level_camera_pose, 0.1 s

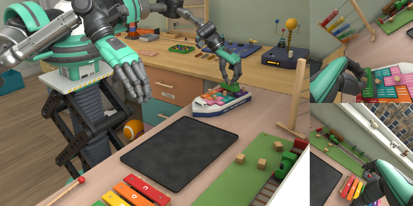R -84 301 669, 0 100 0, 75 0 -66, 96, tips 15 -12 123, 21 106 124, 4 106 125, -13 107 122, -28 104 102. L 267 491 1116, 2 100 -1, -85 2 53, 5, tips 15 -36 124, 23 -58 125, 6 -55 125, -10 -43 56, -22 -42 51. Base. Camera 591, -4 46 89, 100 8 0
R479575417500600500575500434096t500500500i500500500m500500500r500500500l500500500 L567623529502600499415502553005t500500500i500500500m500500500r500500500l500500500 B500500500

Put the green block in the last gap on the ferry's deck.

L567626529502600499415502553000t501490497i499507497m500504498
